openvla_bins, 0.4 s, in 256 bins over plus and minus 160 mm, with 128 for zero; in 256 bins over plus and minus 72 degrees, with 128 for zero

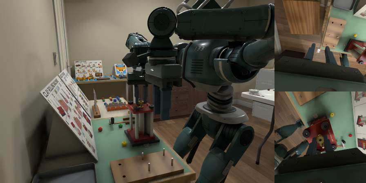R 16 39 733, 2 98 21, -99 4 -12, 24. L 60 52 434, 2 98 22, -29 -20 94, 33. Base. Camera 372, -1 -98 -22

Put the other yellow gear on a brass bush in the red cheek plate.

128 133 129 128 128 128 0 128 128 128 128 128 128 77 128 128 128
